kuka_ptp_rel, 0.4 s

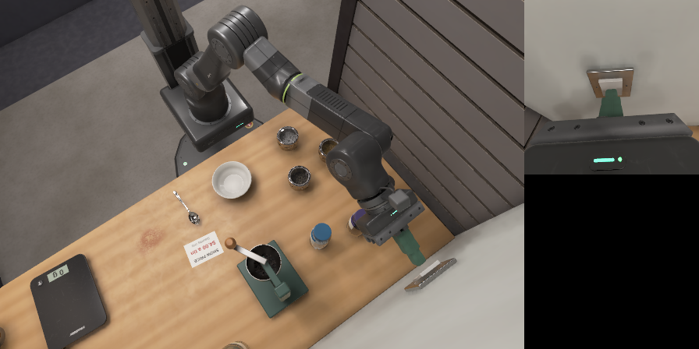R joints -12 43 42 -16 33 18, 876 78 336, 90 4 -44, 5 -100 0, 0. Torso joints 402. Camera 828 -178 1030, -35 15 -93, 55 83 -7

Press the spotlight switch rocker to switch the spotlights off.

PTP_REL {A1 0.12, A2 1.38, A3 -2.46, A4 0.62, A5 1.00, A6 -0.72}
GRIP(0.4)
